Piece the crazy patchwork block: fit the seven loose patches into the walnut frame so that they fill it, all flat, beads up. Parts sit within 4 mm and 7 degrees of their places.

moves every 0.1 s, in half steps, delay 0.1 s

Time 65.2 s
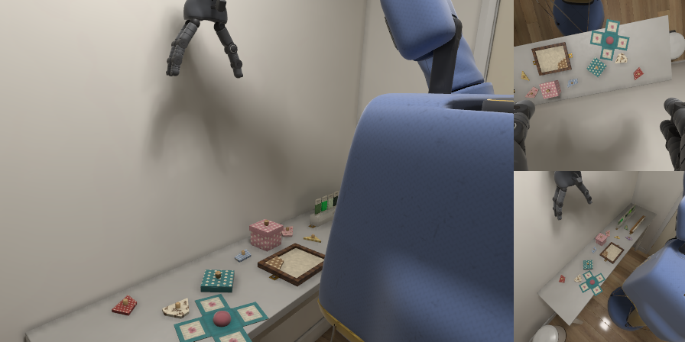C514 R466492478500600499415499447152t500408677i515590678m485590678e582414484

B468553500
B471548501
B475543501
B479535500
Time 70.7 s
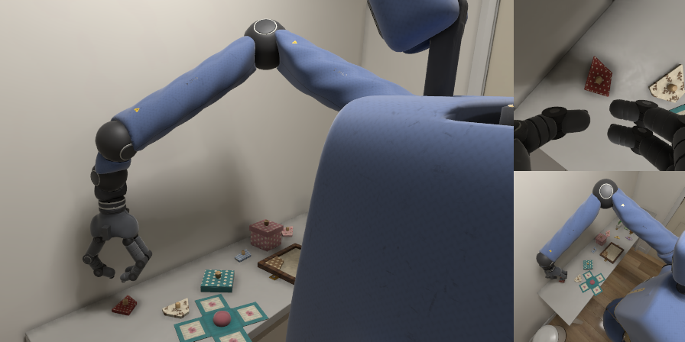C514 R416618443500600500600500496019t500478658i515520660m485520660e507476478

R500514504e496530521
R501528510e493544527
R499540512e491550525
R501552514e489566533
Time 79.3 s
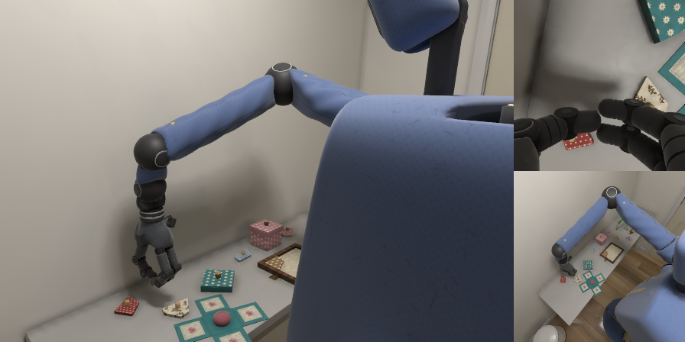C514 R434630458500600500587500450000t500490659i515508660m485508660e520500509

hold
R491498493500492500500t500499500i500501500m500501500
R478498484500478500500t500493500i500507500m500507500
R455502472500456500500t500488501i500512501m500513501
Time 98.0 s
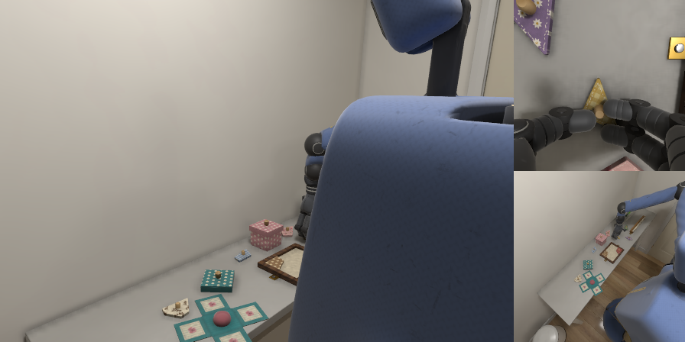C514 R556642559500600500427500432005t500485659i515513661m485512660e654514541

Rt500501499i500498499m500500499
Rt500504499i500497499m500500499
Rt500504499
R500494498i500497499
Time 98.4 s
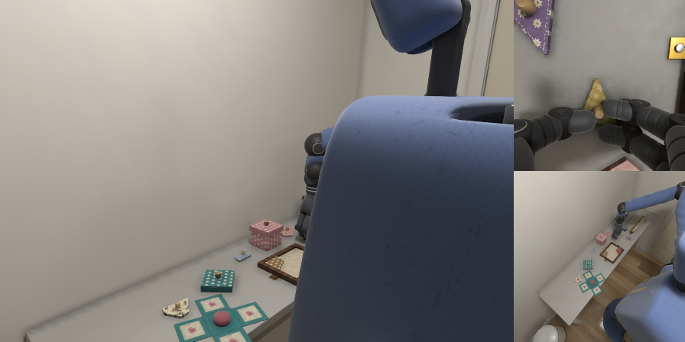C514 R556642559500600500427500432004t500485659i515513660m485510659e654514541

R498486496e500490498
R497474494
R488456479500494500500
R474446460500484500500
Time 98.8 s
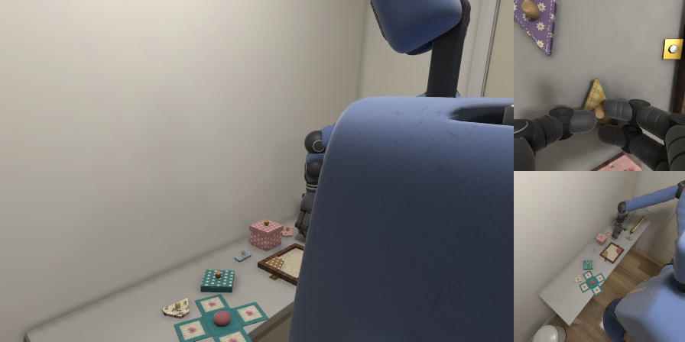C514 R556639559500600500427500432004t500485659i515513660m485510659e654511541

R457458434500474498500
R441476414500466498500e449478511
R434490404500462500500e435480513
R438502408500464500500
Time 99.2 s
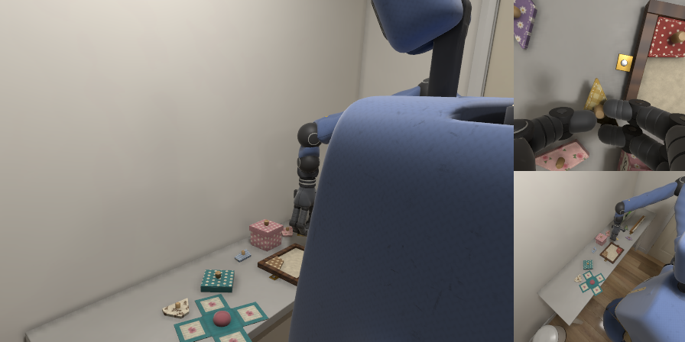C514 R545631543500600501443501418004t500485659i515513660m485510659e647506541

R457516430498474500500
R471522453498482500500
R486520477
R495514490
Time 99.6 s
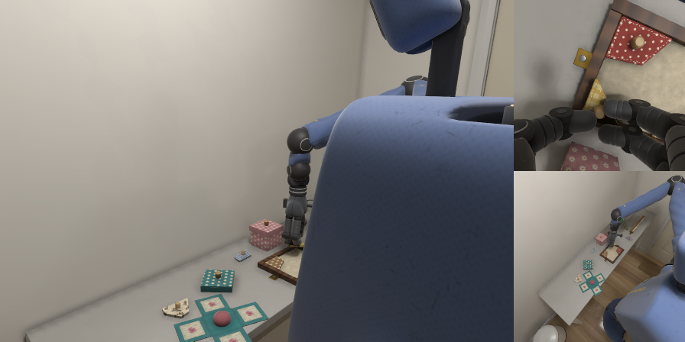C514 R537635530500600501459501409004t500485659i515513660m485510659e634505544

R500506496
hold
R500496498500498500500
hold
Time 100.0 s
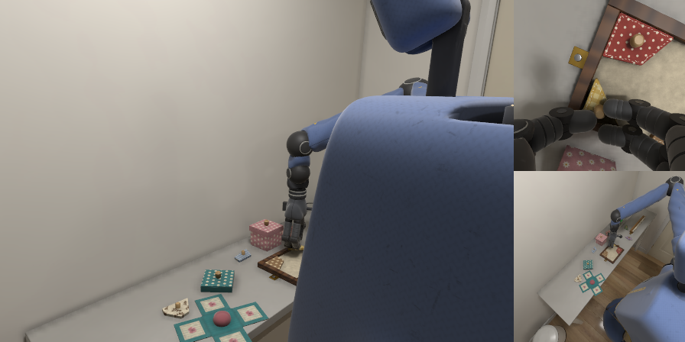C514 R536637529500600500459500409004t500485659i515513660m485510659e633507545

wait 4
R500498498
hold
hold
hold
R500498496500502500500
R500498496500504500500
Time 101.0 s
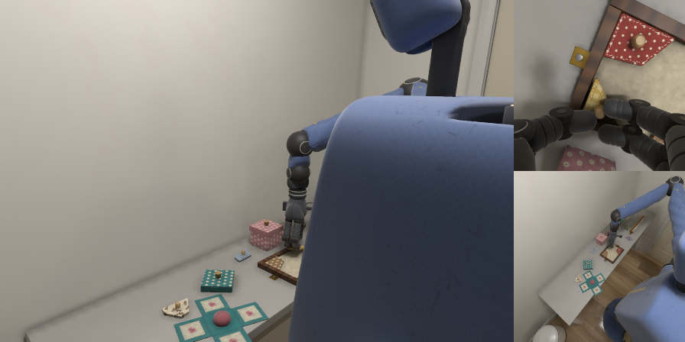C514 R537637530500600500460500408004t500485659i515513660m485510659e634507545

R500500498500504500500
R500504498
R500506498
R500506498
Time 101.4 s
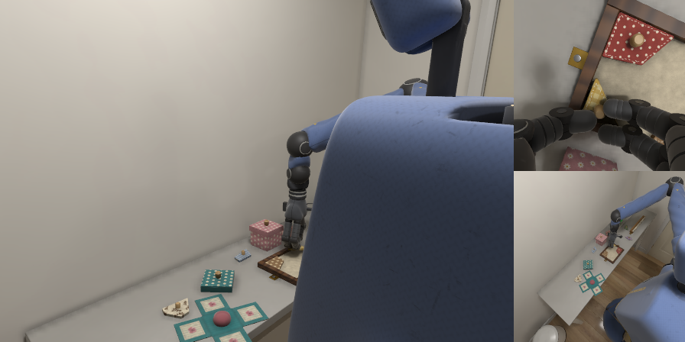C514 R537638530500600500458500409004t500485659i515513660m485510659e634508545

R500504500e498502500
R498504502
R498504502
R500504502
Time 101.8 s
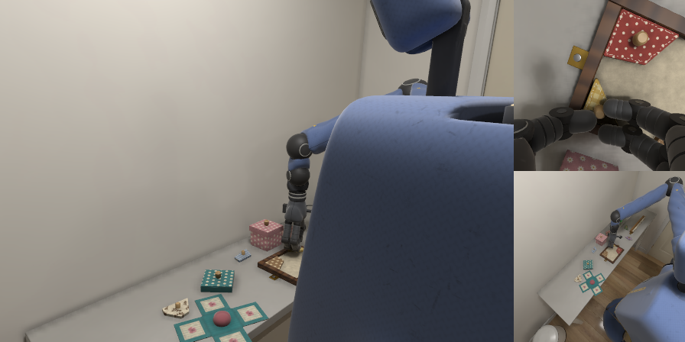C514 R536639530500600500458500409004t500485659i515513660m485510659e633508545

R500502500
R500502498
R500502496
R500496498
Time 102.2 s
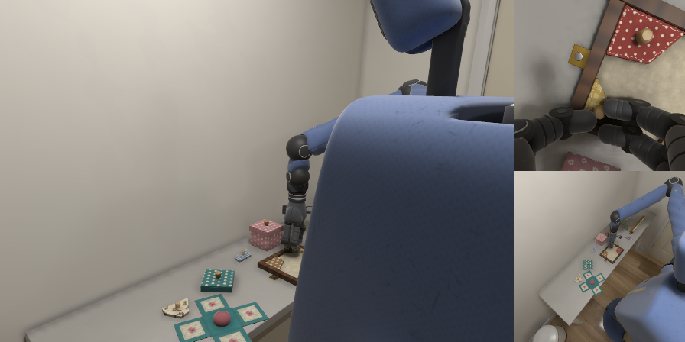C514 R537641531500600500458500409004t500485659i515513660m485510659e633509545

hold
hold
hold
hold
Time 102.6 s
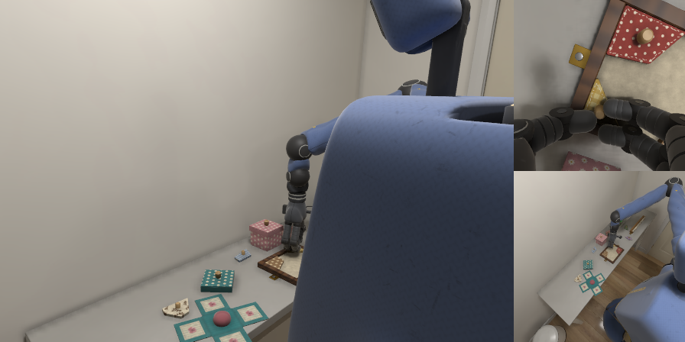C514 R537640531500600500458500409003t500485658i515513661m485510659e633509545

hold
R500498496
Rt500501500
Ri500499500
Rt500499500i500501500m500501500
Rt500498500i500502500m500503500
Rt500496500i500504500m500504500
Rt500496500i500504500m500504500
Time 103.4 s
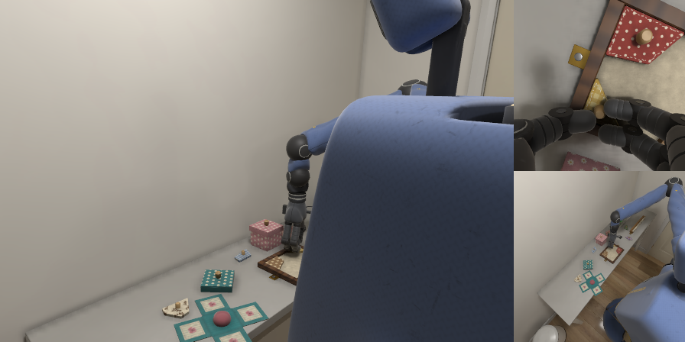C514 R537640531500600500458500409005t500484659i515514661m485510659e633509545

Rm500505500
Rt500499500
R500496498t500498500i500502500m500505501
R500488498t500498500m500504501
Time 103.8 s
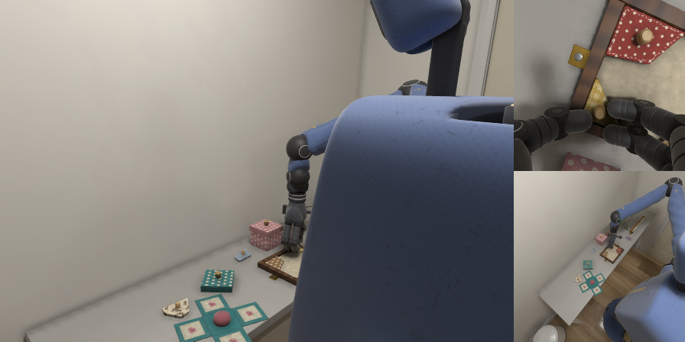C514 R537641531500600500458500409014t500481659i515518661m485516659e633509545

R500474500
R497454512i500501499
R497436530500502500500m500501500
R494428559500506500500e519466488
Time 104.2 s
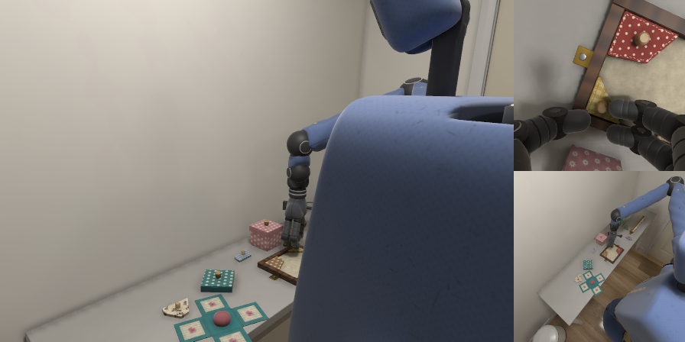C514 R537635532500600500458500409018t500479659i515519661m485519660e635506544

R494430583500512500500e513468489
R493448603500528500500e503484494
R491474609500546500500e494506503
R493502609502560498500e481520510
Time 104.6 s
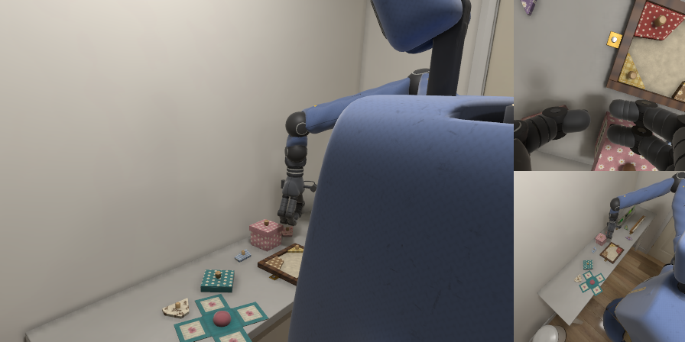C514 R535622550499600500447499415019t500479659i515520660m485520660e638500542

R493524603502566498500e473532515
R494540581502556500500e475538515
R496540557504542500500
R497530528504524500500
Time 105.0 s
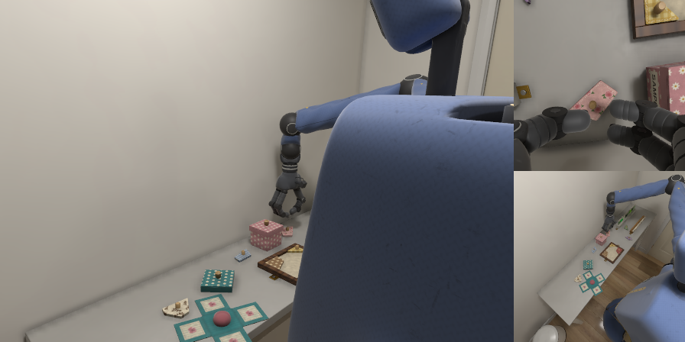C514 R534626572500600498416499446019t500479659i515520660m485520660e633505544

R499518508
hold
R500500496
hold
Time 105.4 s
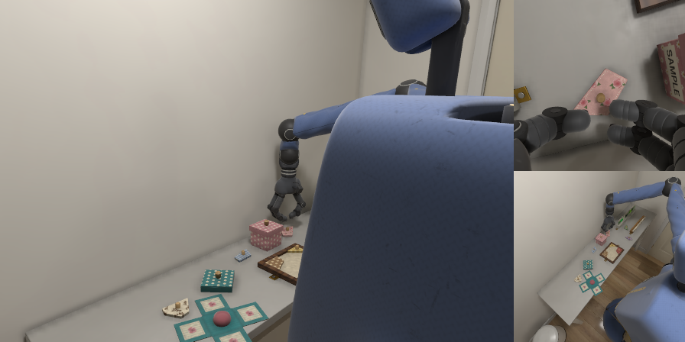C514 R533631576500600500411500455019t500479659i515520660m485520660e631508545

hold
R500508496
R499522494500502500500
R499530494
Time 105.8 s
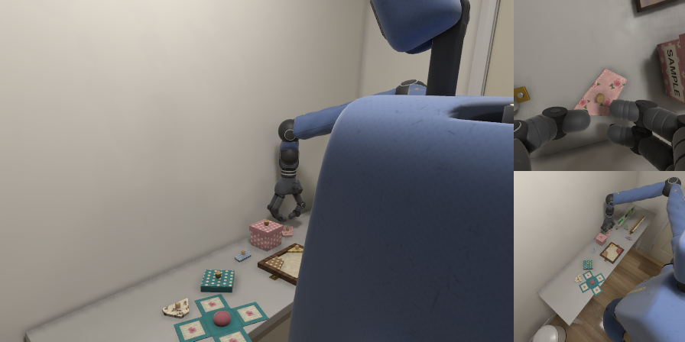C514 R533632576500600500411500455019t500479659i515520660m485520660e631509545

R500532496
R500530496
R498524498
R500514498t500502499i500499499m500498499e496510502
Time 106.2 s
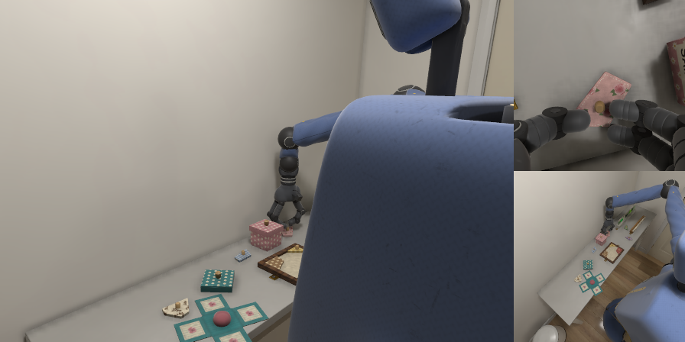C514 R533639576500600500410500456019t500479659i515520660m485520660e630513546

R500508496t500504500i500497500m500497500e498502500
Rt500505500i500496500m500495500e498502500
Ri500496501
Rt500503500i500496500m500495500
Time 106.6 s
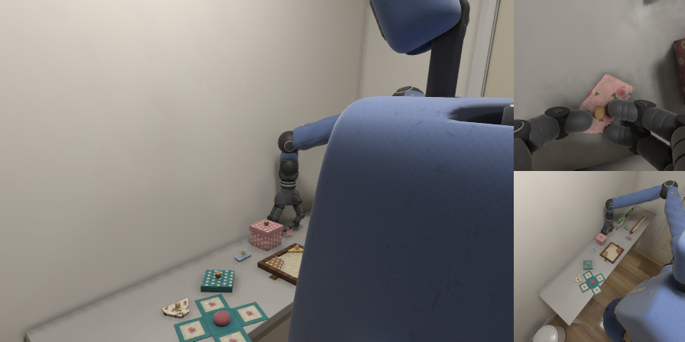C514 R533642576500600500410500456013t500482658i515518660m485517660e629514547

Rt500503500i500495500m500495500
Rt500503500i500495500m500495500
Rt500499500i500500501m500495500
Ri500501500m500495500
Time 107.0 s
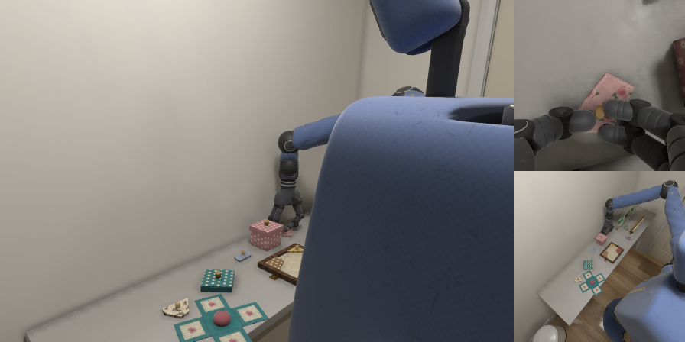C514 R533642576500600500410500456005t500485659i515514660m485512660e629514547

R500498498t500501499i500498499m500500499
Rt500503498i500497498m500501499
R500496498t500503499
R500486498i500497499
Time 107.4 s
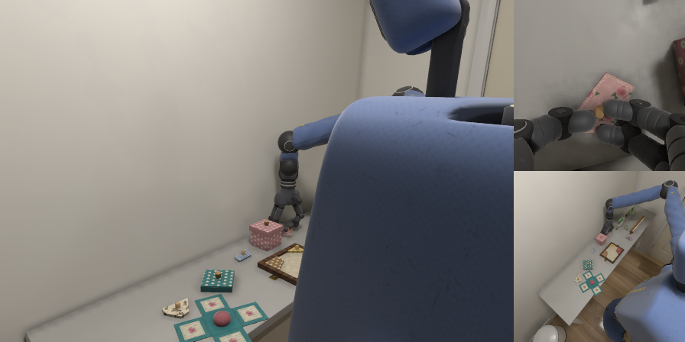C514 R533642576500600500410500456004t500485658i515513660m485509659e629514547

R502474496
R515458488502496500500m500499500
R532448477500492500500
R554454458500486500500t500502499
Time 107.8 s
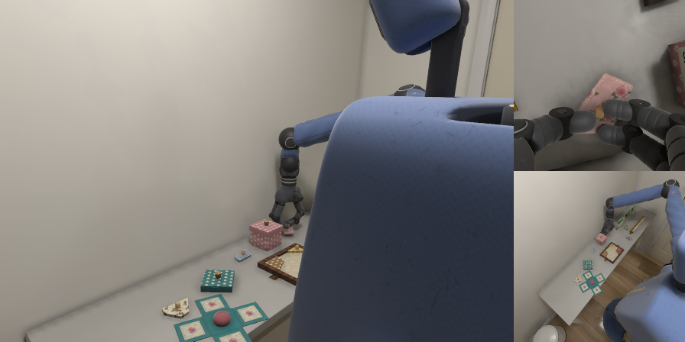C514 R535638575500600500411500455004t500485658i515513660m485510659e632512546

R572472440500480500500e580488480
R577486424500478500500e584494477
R567494409498476500500e576502478
R541500393498476498500e549504485
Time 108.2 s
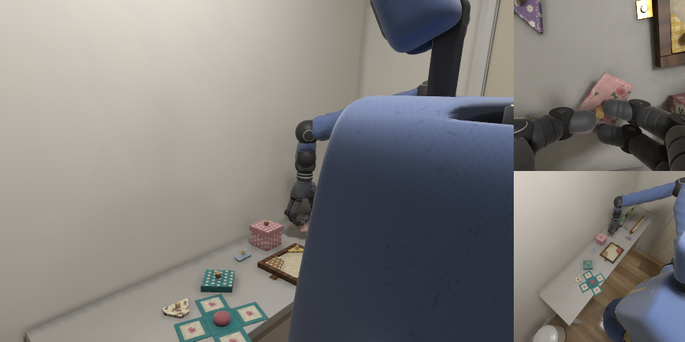C514 R549631563499600501418500443003t500485658i515513660m485509659e649508541

R512498386498476498500e517502494
R478498386498476498500e481498506
R452498390498476498500e445492516
R435500398498476498500e422490520
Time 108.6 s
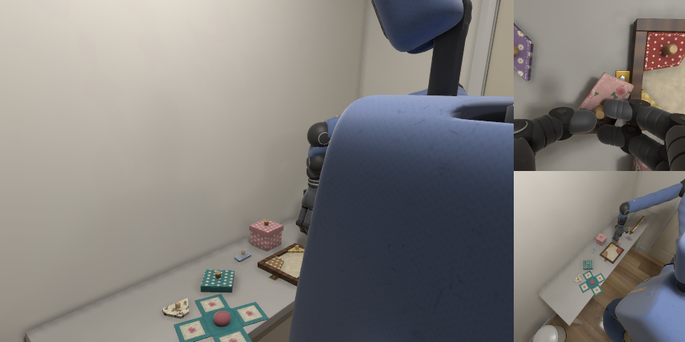C514 R553631539499600501430500429003t500485658i515513660m485509659e654507540

R428498403498476498500e412490521
R426498405498476500500e405492518
R428498403498476500500e405492516
R440502404498476500500e409496511
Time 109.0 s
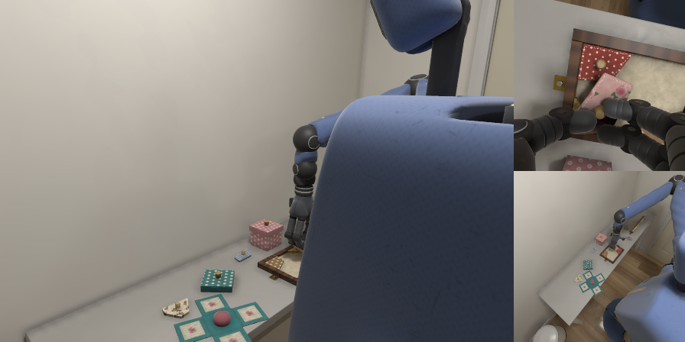C514 R538631518500600501444501417003t500485658i515513660m485509659e634504544

R453506410498478500500e420502508
R471514433498486500500
R487522453498492502500
R496520476498496502500
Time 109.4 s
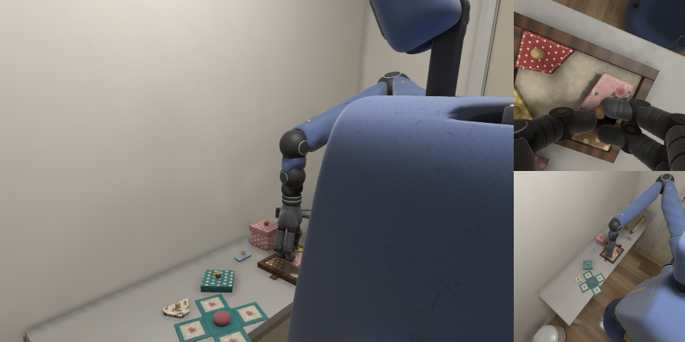C514 R528633500501600501457501410003t500485658i515513660m485509659e614503545

R499514492500498500500
hold
hold
hold
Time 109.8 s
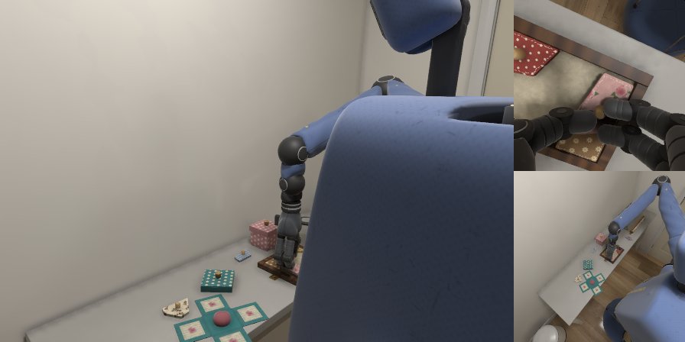C514 R528637497500600500459500409003t500485658i515513660m485509659e611506546

hold
R500498498
R502500498500498500500
R504500498500496500500
R502502498
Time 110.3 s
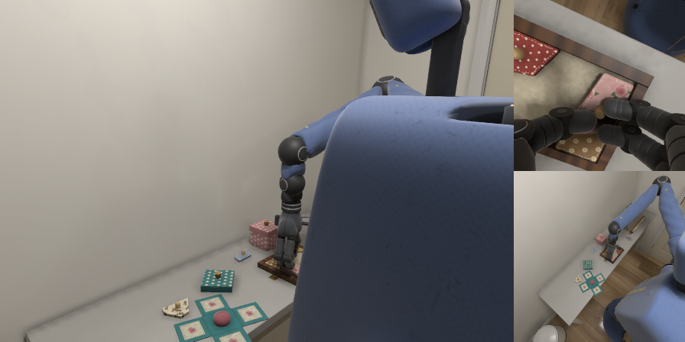C514 R528637497500600500460500408003t500485658i515513660m485509659e612506546

R500504498
R500506498
R498506496
R495506494
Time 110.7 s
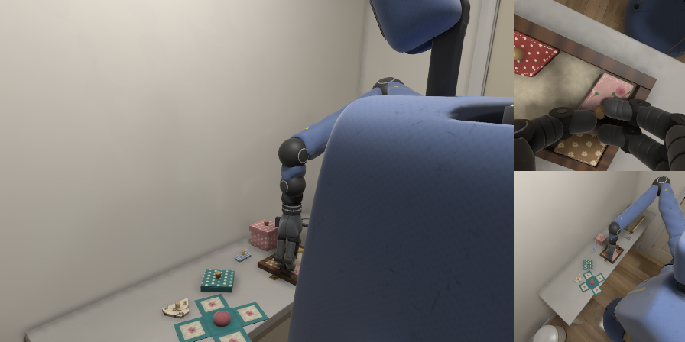C514 R528639497500600500461500408003t500485658i515513660m485509659e612507546

R493504493
R495502492
R497502494
R498502496
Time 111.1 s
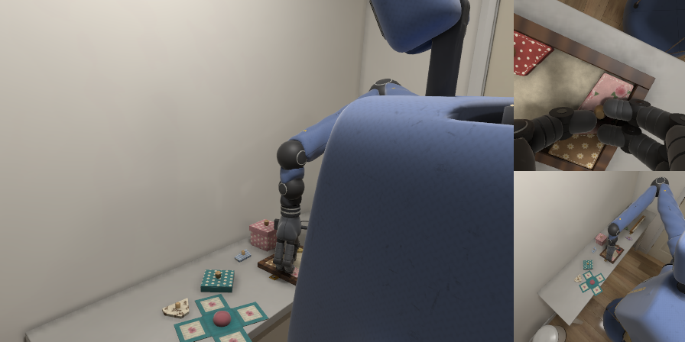C514 R527640496500600500461500408003t500485658i515513660m485509659e610508547

R500504496
R500498498
R500496498
hold
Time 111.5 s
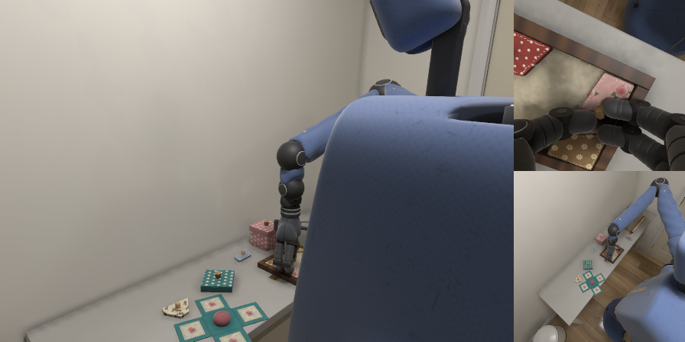C514 R527640496500600500461500408003t500485658i515514661m485509659e610509547

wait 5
Rt500501500i500499500
Rt500499500i500501500m500501500
Rt500497500i500502500m500503500
Rt500496500i500504500m500504500
Rt500496500i500504500m500504500
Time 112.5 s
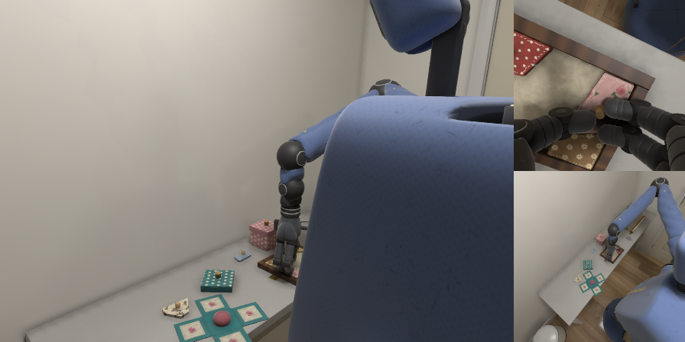C514 R527640496500600500461500408005t500484658i515514661m485509659e610509547

Rt500498500m500506501
Ri500501500
Rt500498500i500502499m500506500
R500488496m500505500
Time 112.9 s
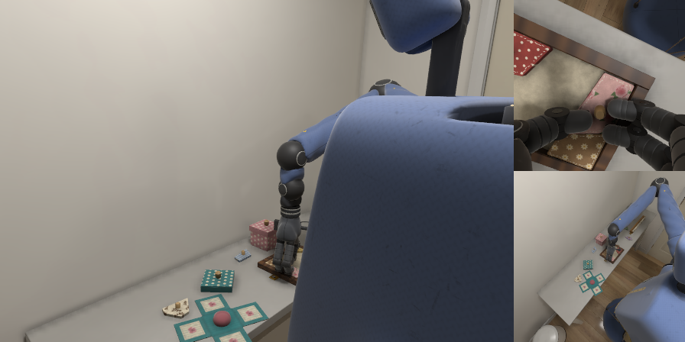C514 R527640496500600500461500408013t500481658i515518661m485515660e610509547

R500476500t500498500
R507462513500502500500i500501500
R519456528500504500500
R536466555500508500500
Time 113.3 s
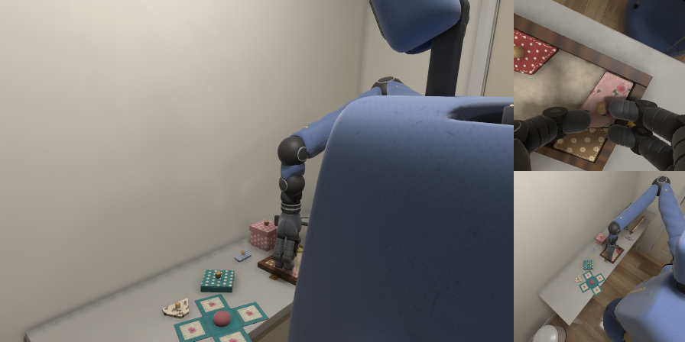C514 R528636497500600500460500408018t500479658i515520660m485520660e613506546

R549480581500512500500e601496490
R558492597500514500500e607504487
R563496602502514500500e605512485
R563496602502514498500e597516484
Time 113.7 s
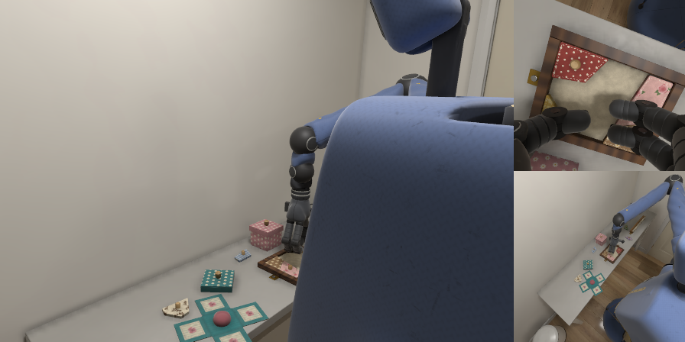C514 R538631514499600500453499412019t500479658i515520660m485520660e633504544

R563498604502514498500e589520483
R561498604502516500500e578514480
R563496604502516500500
R563496604502514498500
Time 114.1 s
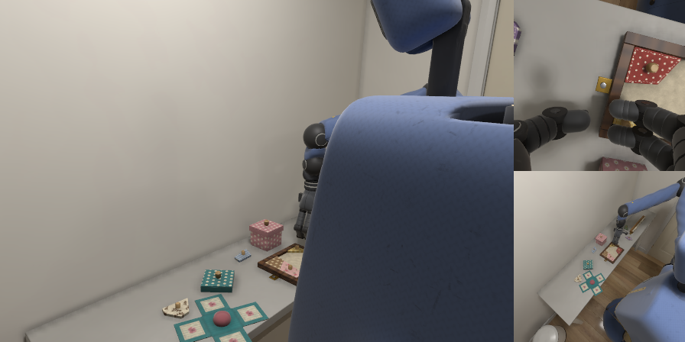C514 R552631538499600499443499418019t500479658i515520660m485520660e653507540

R563498604502514498500e549514485
R561498604502514500500e541510486
R561496604504514500500e533514489
R563496604504514498500e527512491
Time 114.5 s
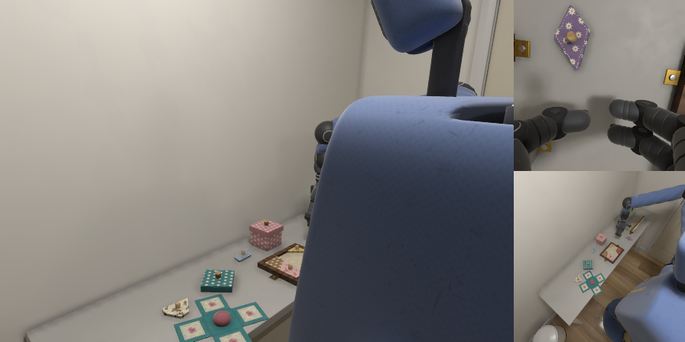C514 R566631561499600499435499424019t500479658i515520660m485520660e665510536

R563498604502516498500e517510494
R558496597502514500500e510508497
R551496587504512500500e504508500
R539494564504508498500
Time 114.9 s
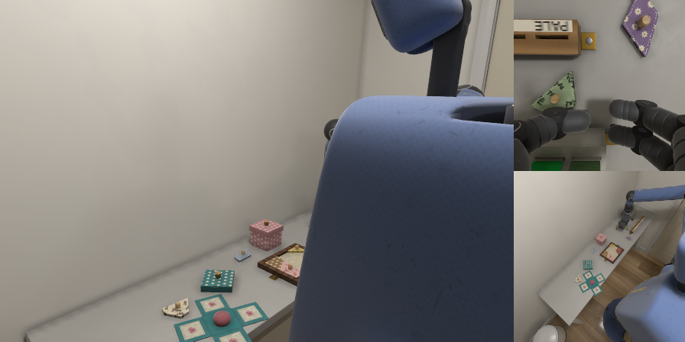C514 R579631584499600499427498432019t500479658i515520660m485520660e670512534

R522496538504506498500
R508496517
hold
hold
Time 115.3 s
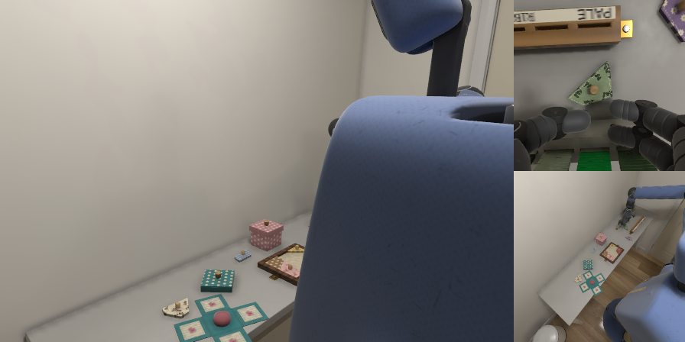C514 R585631595500600500423500436019t500479658i515520660m485520660e670513535

R498496496500500500500
hold
hold
R511508493
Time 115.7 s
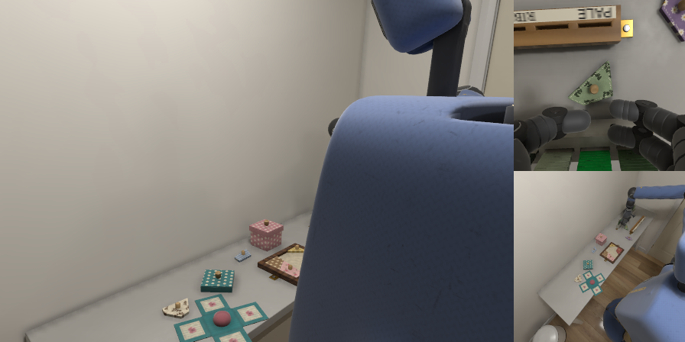C514 R585631595500600500423500436019t500479658i515520660m485520660e670512535

R521522490
R519530490
R511532493
R506528495
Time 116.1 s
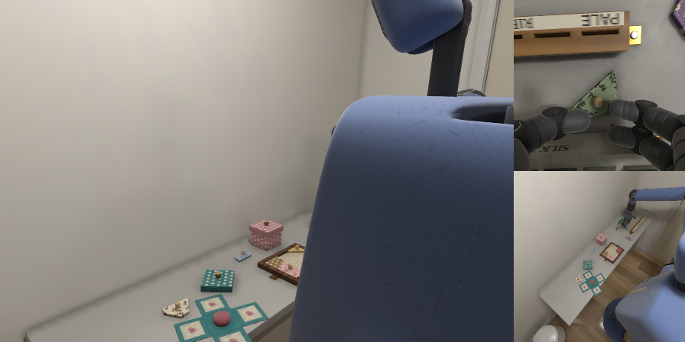C514 R589637594500600500423500436019t500479658i515520660m485520660e673515534

R500522498t500502500i500498500m500497500
R500514496i500499500m500499500
R500506496t500503500i500497500m500497500
R500500498t500504500i500495500m500496500
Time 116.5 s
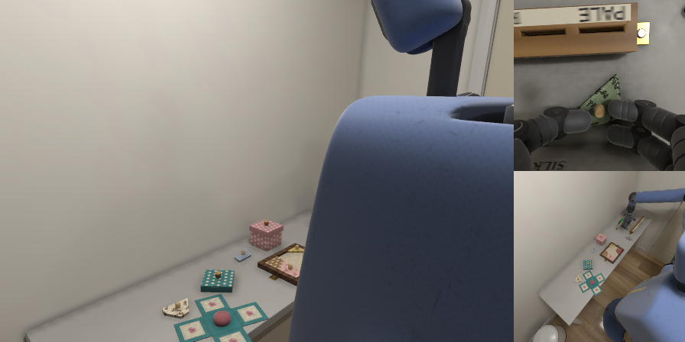C514 R589642593500600500423500436016t500480658i515519660m485519660e673518534

hold
Rt500503500i500495500m500496500
Rt500503500i500495500m500496500
Rt500503500i500495500m500496500
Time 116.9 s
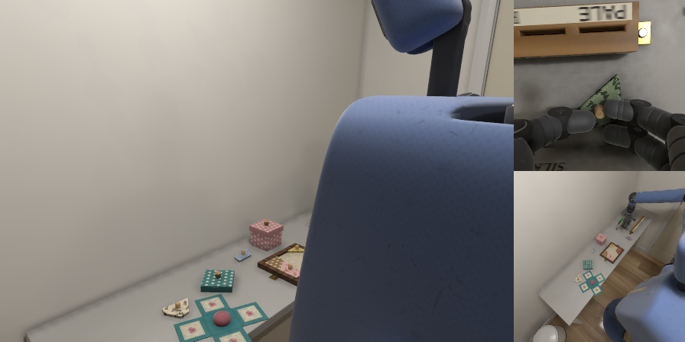C514 R589642594500600500423500436007t500484658i515514660m485515660e673518534

Rt500498500i500501500m500495500
Rm500495500
Ri500501499m500495500
Rt500502499i500497499m500501500
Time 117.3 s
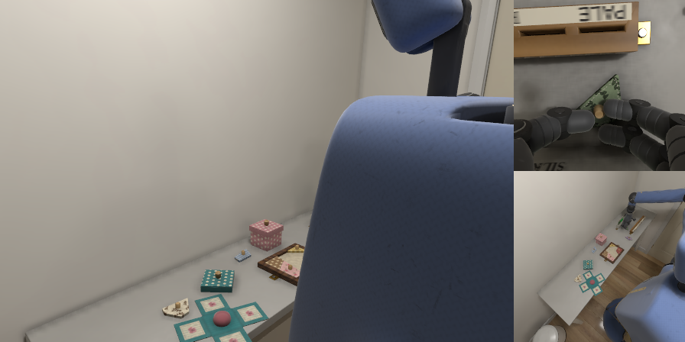C514 R589642594500600500423500436006t500483659i515514660m485509660e673518534

Rt500504499i500496499m500501499
R500486496e498496500
R497474494e500488498
R488458483500502500500e498484498
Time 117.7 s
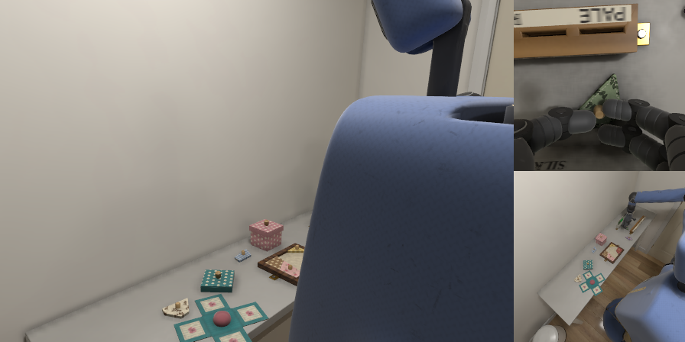C514 R589641593500600500423500436004t500485658i515513660m485509659e673517534

R475450468500506500500i500496498
R456456448500508500500
R440472428500508500500
R429486415500510498500e475490511
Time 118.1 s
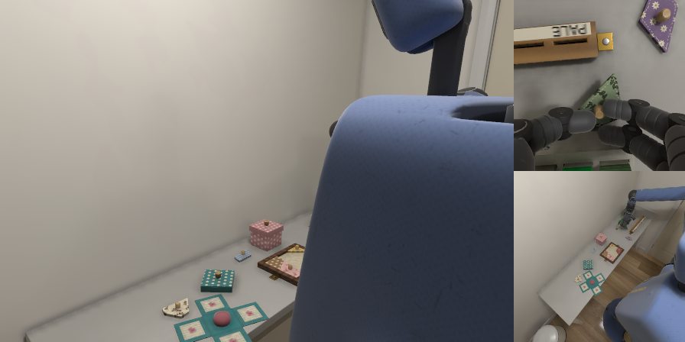C514 R582632585499600501421500439004t500485658i515513660m485509659e673514533

R424494409500512500500e461492516
R422496406498512500500e458496518
R424498407498512500500e456496519
R424498405498512500500e450496519
